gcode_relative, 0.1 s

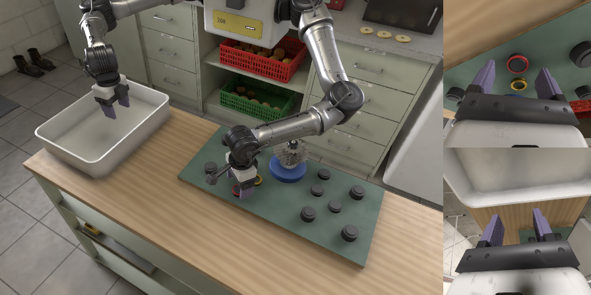R 602 -151 191, 0 0 -100, -100 -6 0, 55. L 581 282 62, 0 0 -100, -57 -82 0, 76. Base. Camera 1103 520 813, -60 -35 -72, -50 87 0

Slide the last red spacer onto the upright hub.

T2 G91 G1 X0.1 Y0.0 Z-3.0
